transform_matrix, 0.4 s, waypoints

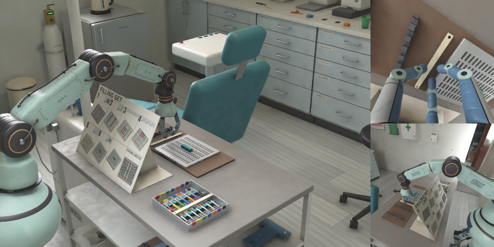R 650 59 47, 0 0 -100, -2 -100 0, 25, tips 0 -20 147, 17 10 146, -18 10 146. Base. Camera -466 -1467 1015, 56 70 -44, 77 -63 -3
matrix: 1.000 -0.022 0.000 0.650 -0.022 -1.000 -0.005 0.059 0.000 0.005 -1.000 0.047; gripper: 0.025; thumb: 0.000 -0.020 0.147; index: 0.017 0.010 0.146; middle: -0.018 0.010 0.146
base: 0.000 0.000 0.000

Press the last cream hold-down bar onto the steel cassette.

matrix: 1.000 -0.022 0.000 0.649 -0.022 -1.000 -0.005 0.059 0.000 0.005 -1.000 0.025; index: 0.018 0.010 0.146
